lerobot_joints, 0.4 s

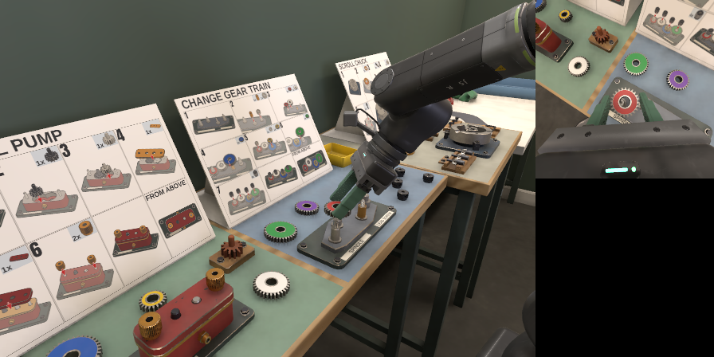R joints 4 10 108 37 45 108, 447 14 97, 40 39 -83, 71 -71 0, 51. Torso joints 377. Camera 57 524 442, 69 -59 -42, -65 -76 -1
{"j1.pos": 4.1, "j2.pos": 10.2, "j3.pos": 107.7, "j4.pos": 37.0, "j5.pos": 44.6, "j6.pos": 108.0, "grip.pos": 46, "t1.pos": 377.0}

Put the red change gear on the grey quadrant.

{"j1.pos": 2.5, "j2.pos": 9.2, "j3.pos": 109.1, "j4.pos": 37.0, "j5.pos": 43.5, "j6.pos": 109.1, "grip.pos": 37, "t1.pos": 377.1}
